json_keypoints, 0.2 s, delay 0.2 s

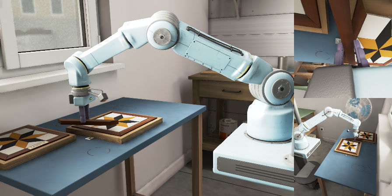R 638 305 848, 0 1 -100, 36 -93 -1, 24. Camera -136 1040 1146, 54 -81 -22, -84 -55 -4
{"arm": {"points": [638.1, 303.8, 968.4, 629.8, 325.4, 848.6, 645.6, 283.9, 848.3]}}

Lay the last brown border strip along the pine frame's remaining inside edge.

{"arm": {"points": [655.7, 267.5, 967.6, 643.2, 283.1, 847.8, 667.0, 253.4, 847.5]}}
